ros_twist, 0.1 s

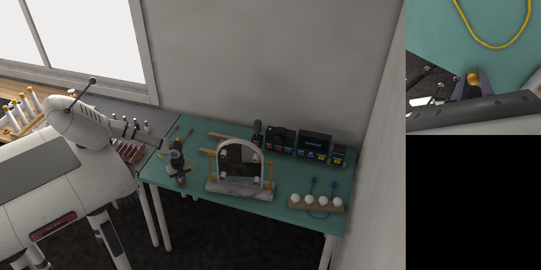R 567 159 23, 0 -1 -100, 97 -23 0, 26. Base. Camera 17 -985 1415, 40 64 -66, 81 -58 -8

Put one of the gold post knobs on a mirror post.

twist: {linear: {x: 0.010, y: -0.005, z: 0.069}, angular: {x: 0.00, y: 0.01, z: 0.05}}
gripper: {position: 0.021}
cmd_vel: {linear: {x: 0.000, y: 0.000}, angular: {z: 0.00}}
